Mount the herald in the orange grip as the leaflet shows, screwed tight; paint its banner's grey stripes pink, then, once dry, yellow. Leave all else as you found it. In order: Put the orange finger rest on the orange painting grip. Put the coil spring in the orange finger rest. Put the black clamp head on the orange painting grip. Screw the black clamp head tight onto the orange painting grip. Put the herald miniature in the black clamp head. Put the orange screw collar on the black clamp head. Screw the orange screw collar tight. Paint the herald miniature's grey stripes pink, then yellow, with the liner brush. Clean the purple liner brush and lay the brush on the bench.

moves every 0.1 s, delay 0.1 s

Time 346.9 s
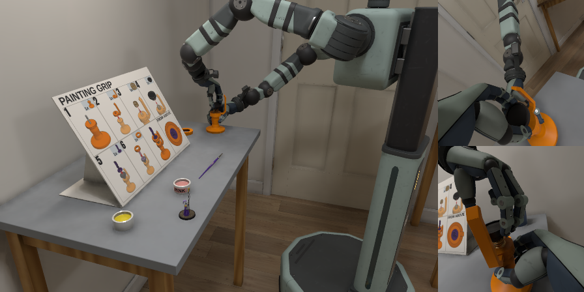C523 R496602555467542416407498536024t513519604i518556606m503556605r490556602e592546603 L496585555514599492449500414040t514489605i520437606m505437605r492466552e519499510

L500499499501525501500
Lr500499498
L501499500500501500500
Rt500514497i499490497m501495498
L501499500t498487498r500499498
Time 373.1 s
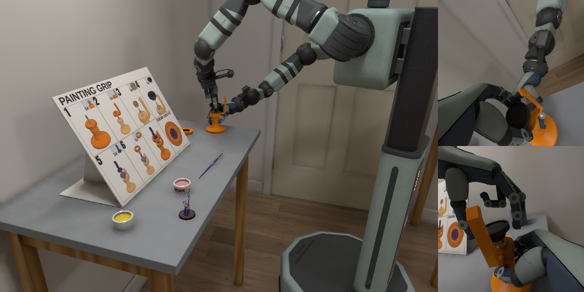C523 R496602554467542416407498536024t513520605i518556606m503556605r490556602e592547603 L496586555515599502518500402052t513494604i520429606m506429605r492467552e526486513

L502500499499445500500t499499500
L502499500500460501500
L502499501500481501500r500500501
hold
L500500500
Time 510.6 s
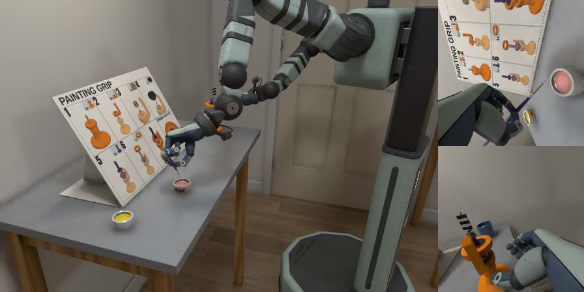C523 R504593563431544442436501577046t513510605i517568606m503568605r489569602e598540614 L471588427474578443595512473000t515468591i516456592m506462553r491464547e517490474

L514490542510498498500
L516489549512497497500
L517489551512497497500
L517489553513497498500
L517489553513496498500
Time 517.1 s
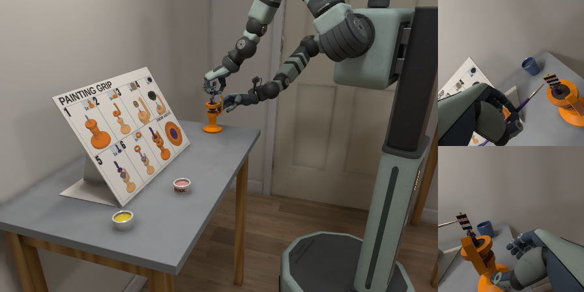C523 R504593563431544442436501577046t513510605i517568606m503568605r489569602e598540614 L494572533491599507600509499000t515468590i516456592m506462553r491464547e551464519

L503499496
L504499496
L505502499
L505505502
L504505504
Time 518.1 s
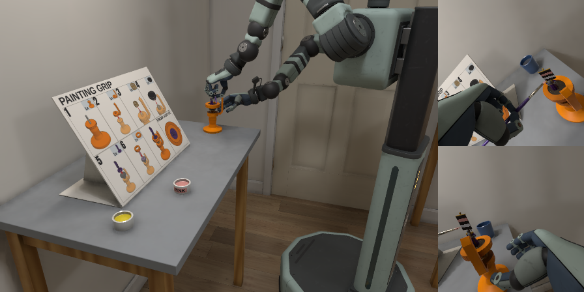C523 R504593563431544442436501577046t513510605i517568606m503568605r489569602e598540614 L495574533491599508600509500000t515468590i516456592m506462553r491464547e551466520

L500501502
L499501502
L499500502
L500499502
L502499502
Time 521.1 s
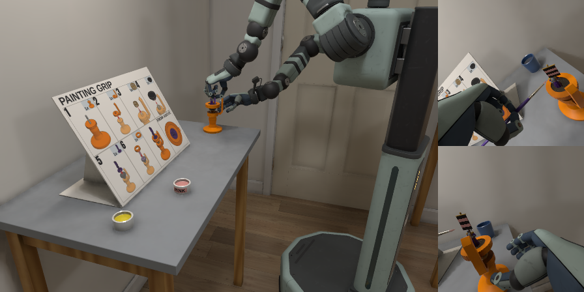C523 R504593563431544442436501577046t513510605i517568606m503568605r489569602e598540614 L495574531491599508600509500000t515468590i516456592m506462553r491464547e550465519

hold
hold
L501499500
hold
hold
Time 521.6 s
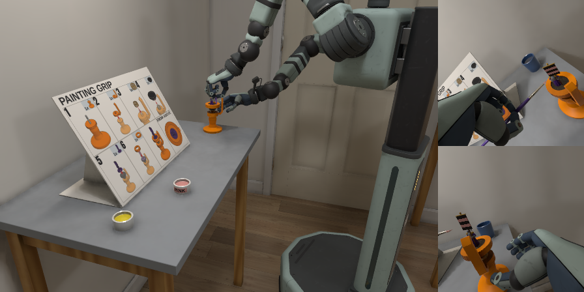C523 R504593563431544442436501577046t513510605i517568606m503568605r489569602e598540614 L496574531491599507600509500000t515468590i516456592m506462553r491464547e551465519

L502499500
hold
L501499500
hold
L501497500
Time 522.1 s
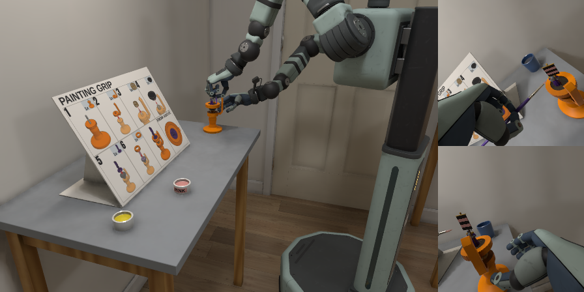C523 R504593563431544442436501577046t513510605i517568606m503568605r489569602e598540614 L496574531491599507600509499000t515468590i516456592m506462553r491464547e551465519

L502487498500501501500
L501475497500502501500
L494463495501506503500
L484455496501512505500
L474454499498516508500
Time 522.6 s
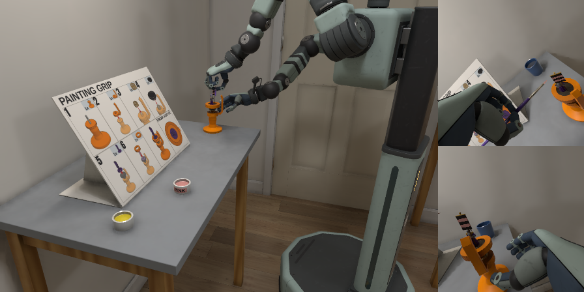C523 R504593563431544442436501577046t513510605i517568606m503568605r489569602e598540614 L495565530490599508599511496000t515468590i516456592m506462553r491464547e555459512

L466461504494519511500
L460478515491519512500
L457494525489519513500
L457507530485517513500
L459512531483515514500
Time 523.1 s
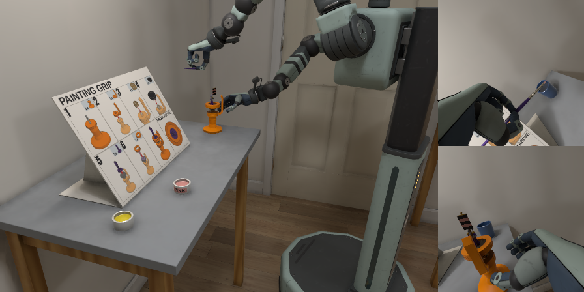C523 R504593563431544442436501577046t513510605i517568606m503568605r489569602e598540614 L476550534474597502589525463000t515468590i516456592m506462553r491464547e552457503

L461514532483515514500
L460515531483515514500
L458518528484515514500
L456521525485516515500
L454525520485517515500
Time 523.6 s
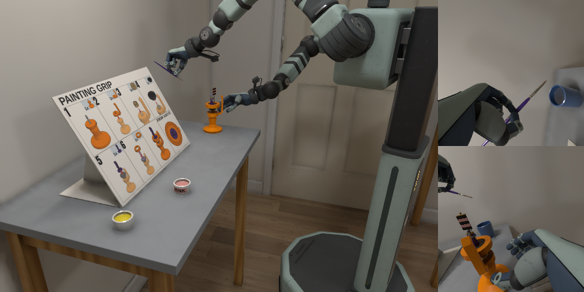C523 R504593563431544442436501577046t513510605i517568606m503568605r489569602e598540614 L453557550450585484569527433000t515468590i516456592m506462553r491464547e540473520

L454527515486517514500
L456528510488517512500
L461526507490516510500
L475525503494511507500
L489521501497505504500
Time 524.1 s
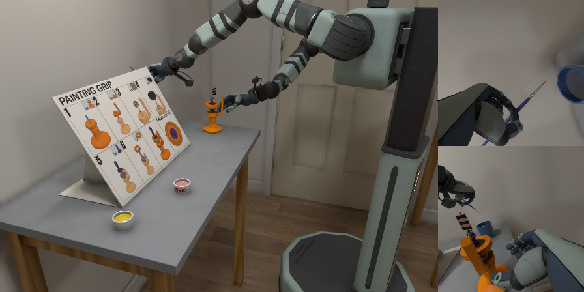C523 R504593563431544442436501577046t513510605i517568606m503568605r489569602e598540614 L429570558428568483540520411000t515468590i516456592m506462553r491464547e526500524

L498512500499502502500
hold
hold
L502499499
hold
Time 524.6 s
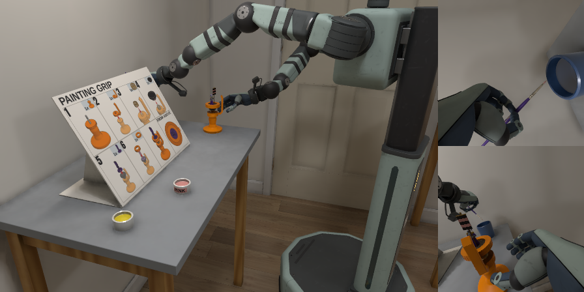C523 R504593563431544442436501577046t513510605i517568606m503568605r489569602e598540614 L425576559425565485534519408000t515468590i516456592m506462553r491464547e524508523

hold
L506502500
L510506501
L510510502
L508513501
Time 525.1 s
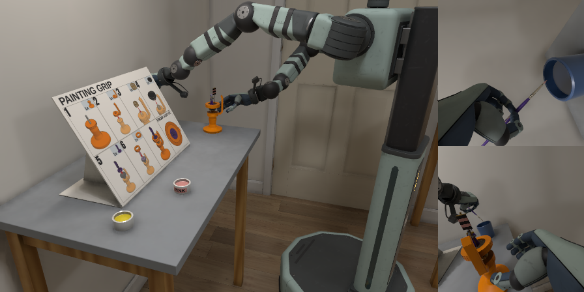C523 R504593563431544442436501577046t513510605i517568606m503568605r489569602e598540614 L427577559425565485535519408000t515468590i516456592m506462553r491464547e524508524

L505516500
L502518499
L501518499
L501514500
L501508503
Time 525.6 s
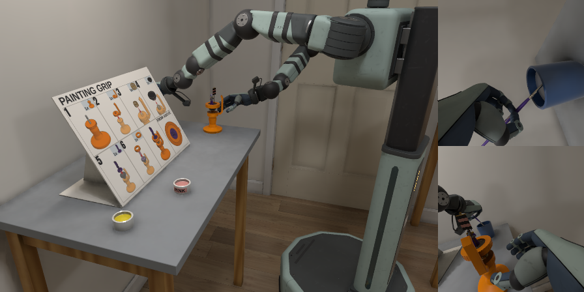C523 R504593563431544442436501577046t513510605i517568606m503568605r489569602e598540614 L428586559425565485535519408000t515468590i516456592m506462553r491464547e524514524

L500502504
L499499502
L499499498
L501499495
L503498494
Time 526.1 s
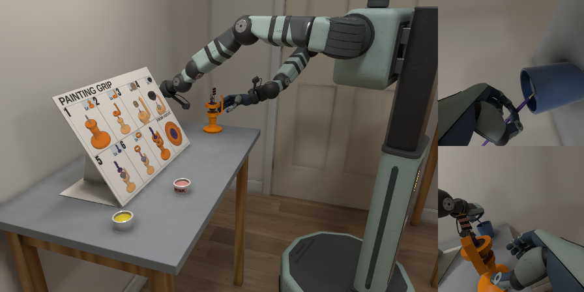C523 R504593563431544442436501577046t513510605i517568606m503568605r489569602e598540614 L427589560425565485535519408000t515468590i516456592m506462553r491464547e523518524

L506498494
L508498496
L507498499
L505498502
L502499504
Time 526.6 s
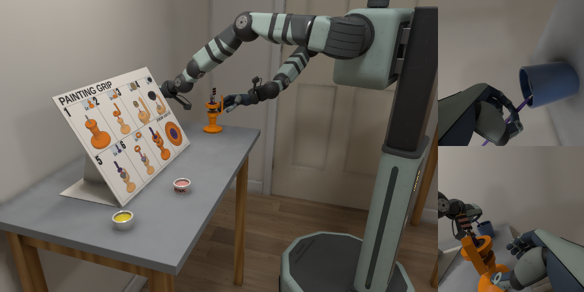C523 R504593563431544442436501577046t513510605i517568606m503568605r489569602e598540614 L429588558425565485534519408000t515468590i516456592m506462553r491464547e524515524

L500499506
L498499506
L496499504
L496498500
L498499497
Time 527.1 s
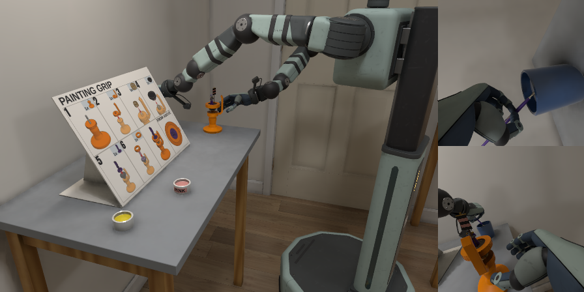C523 R504593563431544442436501577046t513510605i517568606m503568605r489569602e598540614 L428588560425565485535519408000t515468590i516456592m506462553r491464547e523517524

L501499495
L504499494
L506498494
L507498496
L507498499
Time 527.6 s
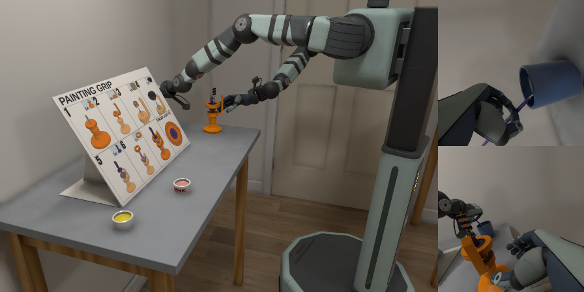C523 R504593563431544442436501577046t513510605i517568606m503568605r489569602e598540614 L428589558425565485534519408000t515468590i516456592m506462553r491464547e523516524

L505498502
L503499504
L500499506
L498499506
L496499504
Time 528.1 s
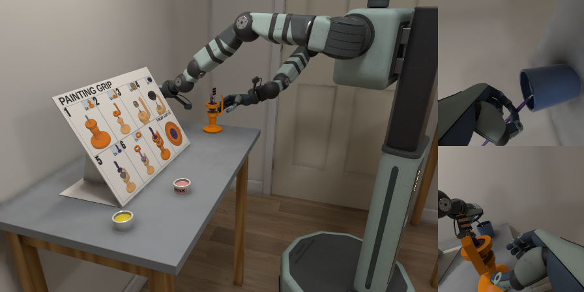C523 R504593563431544442436501577046t513510605i517568606m503568605r489569602e598540614 L429588559425565485534519408000t515468590i516456592m506462553r491464547e524515525

L496499500
L498499497
L501498495
L503498494
L506498494
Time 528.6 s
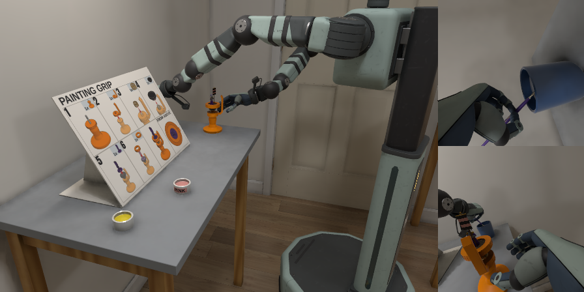C523 R504593563431544442436501577046t513510605i517568606m503568605r489569602e598540614 L427588559425565485534519408000t515468590i516456592m506462553r491464547e523517524

L507499495
L507498499
L506499502
L503499505
L500499506t501491497i503513488
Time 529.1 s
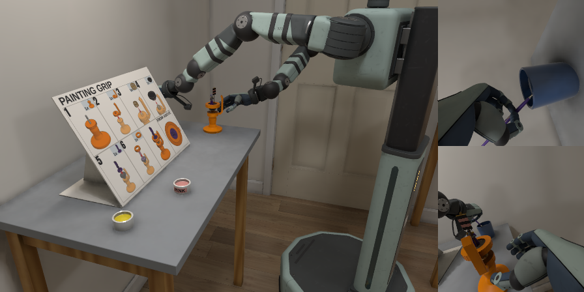C523 R504593563431544442436501577046t513510605i517568606m503568605r489569602e598540614 L430588558425565485534519408000t515468590i516456592m506462553r491464547e524515524

L497499505
L496499504
hold
hold
hold
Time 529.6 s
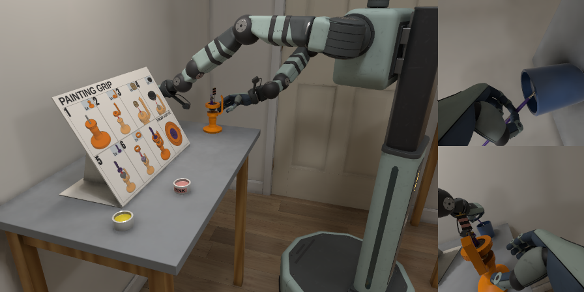C523 R504593563431544442436501577046t513510605i517568606m503568605r489569602e598540614 L428589560425565485534519408000t515468591i516456591m506462553r491464547e523517524

hold
hold
L500498498
L499498497
L500499495
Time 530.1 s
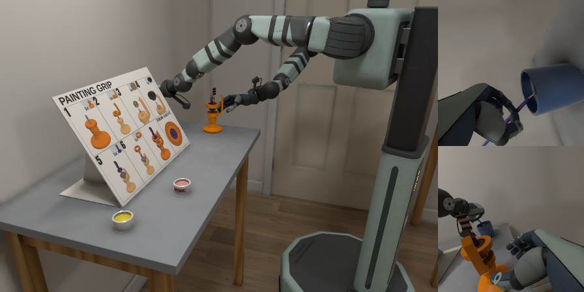C523 R504593563431544442436501577046t513510605i517568606m503568605r489569602e598540614 L428588560425565485534519408000t515468591i516456591m506462553r491464547e523517524

L503499494
L506498494
L508498495
L507499499
L505499502
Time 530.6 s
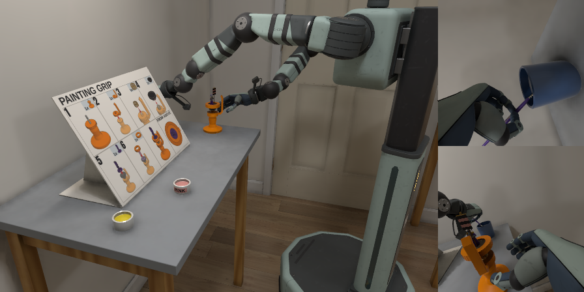C523 R504593563431544442436501577046t513510605i517568606m503568605r489569602e598540614 L429588558425565485534519408000t515468591i516456591m506462553r491464547e523515524

L503499505
L500498506
L498499506
L496499503
L496499500
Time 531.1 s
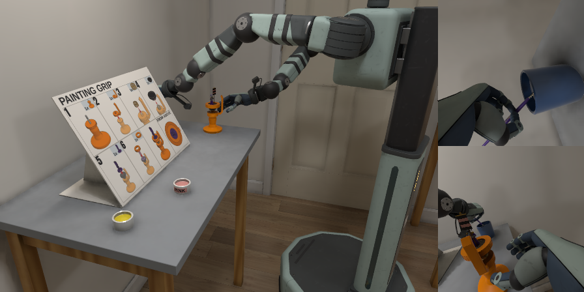C523 R504593563431544442436501577046t513510605i517568606m503568605r489569602e598540614 L429588560425565485534519408000t515468591i516456591m506462553r491464547e524516525

L498499497
L501499495
L503498494
L506498494
L508498495
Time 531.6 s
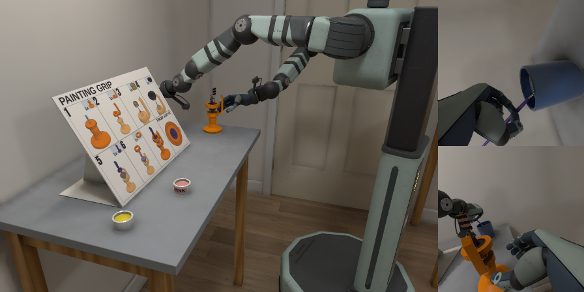C523 R504593563431544442436501577046t513510605i517568606m503568605r489569602e598540614 L428589559425565485534519408000t515468591i516456591m506462553r491464547e523517524

L507498499
L505498502
L503499505
L500499506
L497499506
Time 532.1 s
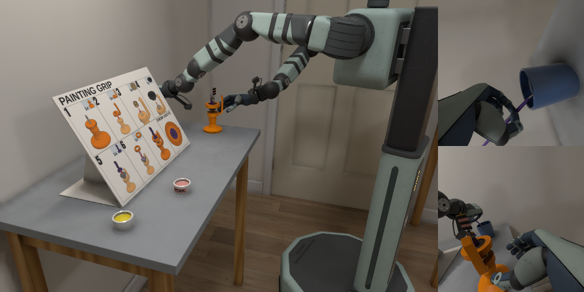C523 R504593563431544442436501577046t513510605i517568606m503568605r489569602e598540614 L430588558425565485534519408000t515468591i516456591m506462553r491464547e524515525

L496499504
L497499501
L498499497
L500498494
L503498493
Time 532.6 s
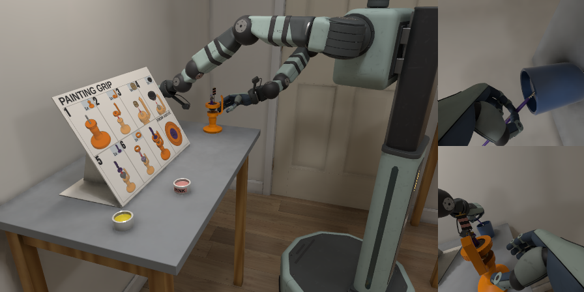C523 R504593563431544442436501577046t513510605i517568606m503568605r489569602e598540614 L427589560425565485535519408000t515468591i516456591m506462553r491464547e523518524

L506498494
L508499496
L507498499
L506498502
L503499505
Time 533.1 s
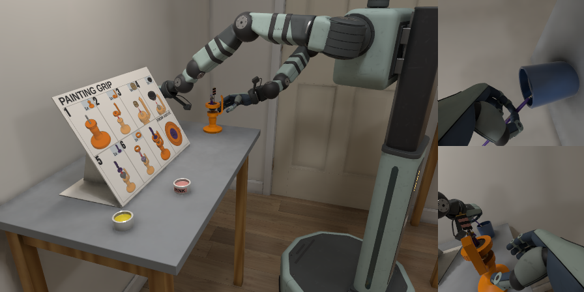C523 R504593563431544442436501577046t513510605i517568606m503568605r489569602e598540614 L429588558425565485534519408000t515468591i516456591m506462553r491464547e524515524

L500499506
L497499505
L496499503
L496499501
L498499498
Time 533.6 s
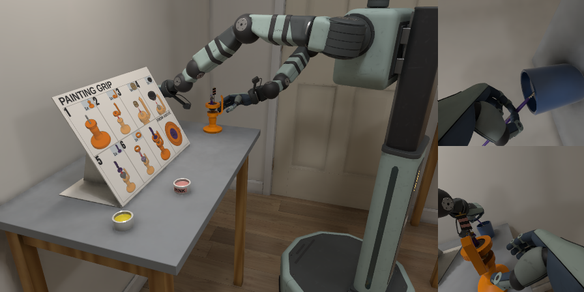C523 R504593563431544442436501577046t513510605i517568606m503568605r489569602e598540614 L428588560425565485535519408000t515468591i516456591m506462553r491464547e524517524

L501499495
L504498493
L506498494
L507498496
L507498499
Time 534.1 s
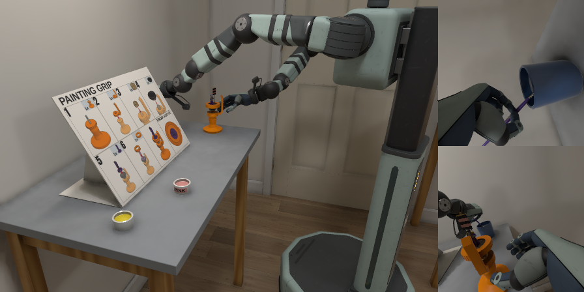C523 R504593563431544442436501577046t513510605i517568606m503568605r489569602e598540614 L428588558425565485534519408000t515468591i516456591m506462553r491464547e523516524

L505498502
L503499505
L501499506
L500499504
L501499501
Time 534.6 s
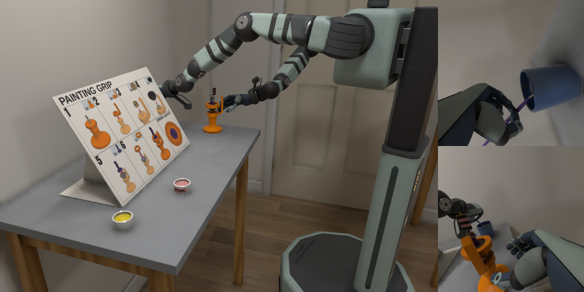C523 R504593563431544442436501577046t513510605i517568606m503568605r489569602e598540614 L429588559425565485534519408000t515468591i516456591m506462553r491464547e524515525

hold
hold
hold
hold
hold
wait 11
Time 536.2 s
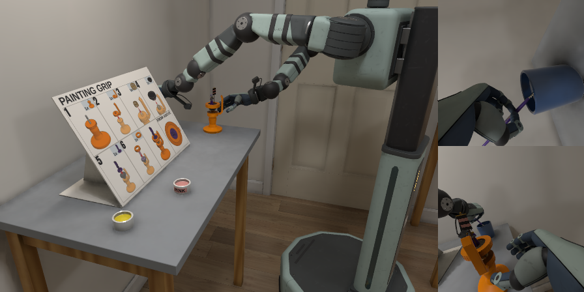C523 R504593563431544442436501577046t513510605i517568606m503568605r489569602e598540614 L429588560425565485534519408000t515468591i516456591m506462553r491464547e524516525

hold
hold
hold
hold
hold
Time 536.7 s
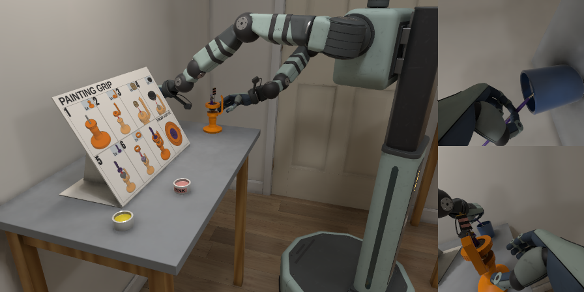C523 R504593563431544442436501577046t513510605i517568606m503568605r489569602e598540614 L429588560425565485534519408000t515468591i516456591m506462553r491464547e524516525

hold
hold
hold
hold
hold
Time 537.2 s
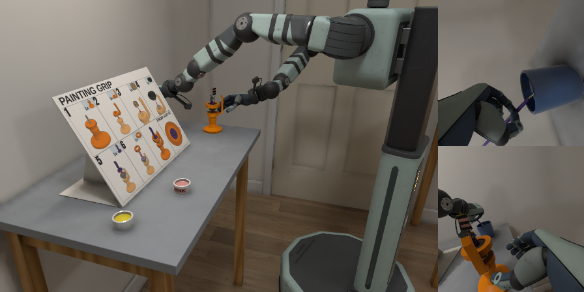C523 R504593563431544442436501577046t513510605i517568606m503568605r489569602e598540614 L429588560425565485534519408000t515468591i516456591m506462553r491464547e524516525

hold
hold
hold
hold
hold
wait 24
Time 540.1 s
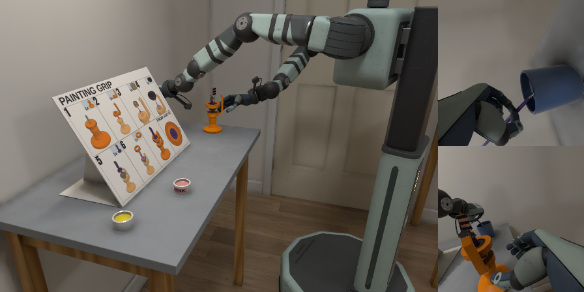C523 R504593563431544442436501577046t513510605i517568606m503568605r489569602e598540614 L429588560425565485534519408000t515468591i516456591m506462553r491464547e524516525

hold
hold
hold
hold
hold
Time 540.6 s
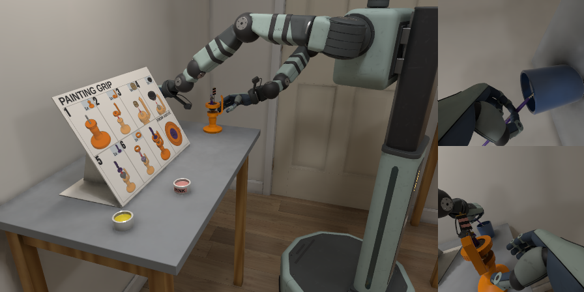C523 R504593563431544442436501577046t513510605i517568606m503568605r489569602e598540614 L429588560425565485534519408000t515468591i516456591m506462553r491464547e524516525

hold
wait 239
L499499501
L496499502
L496499501
L498499498
